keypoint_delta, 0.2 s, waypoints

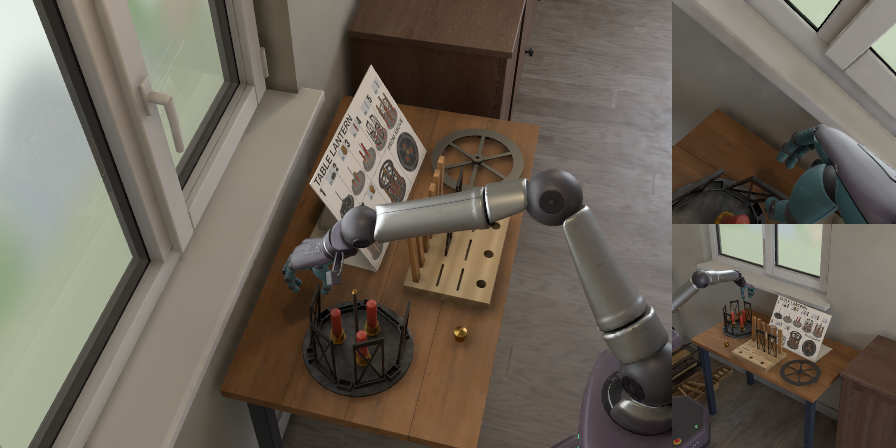R -129 1423 1024, 1 100 -1, -96 1 27, 44, tips 15 18 124, 24 77 126, 6 76 126, -10 40 66, -22 39 59. Base. Camera 1631, -4 77 64, 100 5 0

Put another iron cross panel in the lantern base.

R496508506499501501499500501t500500500r500500500l500500499 B500500500
